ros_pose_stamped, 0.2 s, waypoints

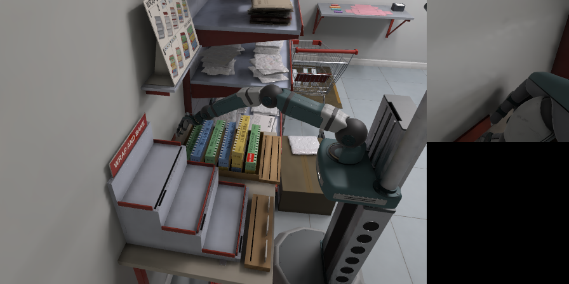R 839 -231 899, 52 36 -78, 47 -88 -10, 7, tips 15 31 124, 16 62 125, 7 43 74. Base. Camera 407 986 1845, 15 -77 -62, -98 -19 -1
pose: {position: {x: 0.8387, y: -0.2313, z: 0.8994}, orientation: {x: -0.918, y: -0.212, z: -0.310, w: 0.125}}
gripper: {position: 0.0069}
thumb: {thumb_x: 0.0151, thumb_y: 0.0309, thumb_z: 0.1239}
index: {index_x: 0.0156, index_y: 0.0624, index_z: 0.1254}
middle: {middle_x: 0.0066, middle_y: 0.0432, middle_z: 0.0744}
base: {forward: 0.0000, left: 0.0000, turn_left: 0.000}

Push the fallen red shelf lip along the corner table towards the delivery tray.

pose: {position: {x: 0.8385, y: -0.1956, z: 0.9082}, orientation: {x: -0.911, y: -0.174, z: -0.339, w: 0.158}}
gripper: {position: 0.0067}
thumb: {thumb_x: 0.0150, thumb_y: 0.0306, thumb_z: 0.1239}
index: {index_x: 0.0155, index_y: 0.0628, index_z: 0.1255}
middle: {middle_x: 0.0065, middle_y: 0.0432, middle_z: 0.0744}
